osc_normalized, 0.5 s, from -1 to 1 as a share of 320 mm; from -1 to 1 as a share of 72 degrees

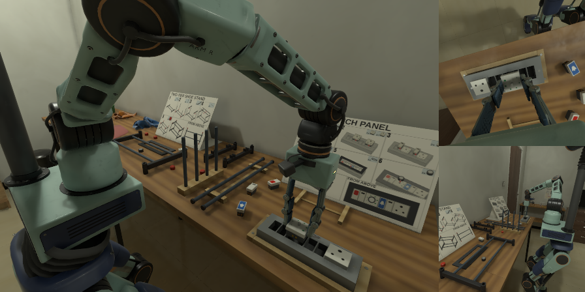R 319 -423 88, -1 1 -100, 1 100 1, 45. Base. Camera -124 -544 445, 71 61 -36, 65 -76 1

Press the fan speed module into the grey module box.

[-0.001, 0.002, -0.089, 0.000, 0.000, 0.000, 0.51, 0.000, 0.000, 0.000]
